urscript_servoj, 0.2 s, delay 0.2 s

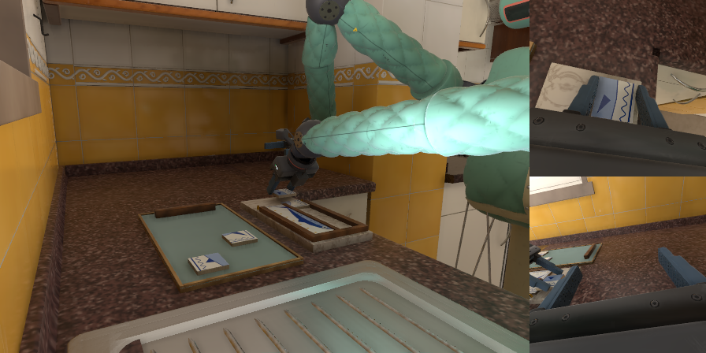R joints 123 2 134 139 -33 -117 22, 586 -507 1040, 99 12 -1, 12 -99 7, 110. L joints 92 14 -99 102 -91 36 1, 680 -300 961, 3 -71 -71, -100 -5 0, 54. Torso joints 631. Camera 1121 553 1189, -41 -89 -20, -91 42 0
servoj([2.1435, 0.0350, 2.3454, 2.4245, -0.5779, -2.0336, 0.3785]) # right
rq_move(0) # right
servoj([1.6003, 0.2497, -1.7284, 1.7782, -1.5894, 0.6297, 0.0103]) # left
rq_move(131) # left
set_torso([0.631])

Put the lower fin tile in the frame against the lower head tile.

servoj([1.5901, 0.2544, -1.7339, 1.7788, -1.5983, 0.6239, 0.0068]) # left
rq_move(154) # left
